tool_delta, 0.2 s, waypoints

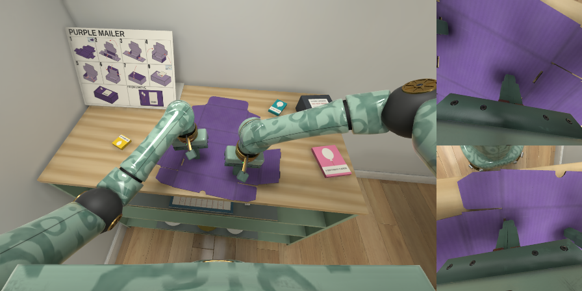R 62 582 298, -15 99 1, -99 -15 0, 0. L -77 582 363, 13 99 0, -99 13 -1, 0. Base. Head 0 55. Camera 1398, 0 82 57, 100 0 0

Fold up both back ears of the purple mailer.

R507468498500500500505 L520476506500501500500 B500500500 E501500
